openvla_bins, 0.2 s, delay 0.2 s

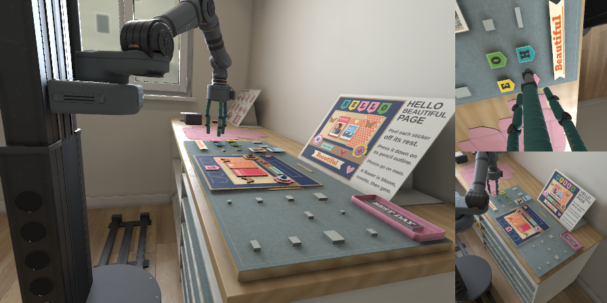R -49 -88 1078, -7 97 24, -68 13 -72, 62. Base. Camera 251, 7 -97 -25

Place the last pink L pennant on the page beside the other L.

128 128 128 128 128 128 123 128 128 128
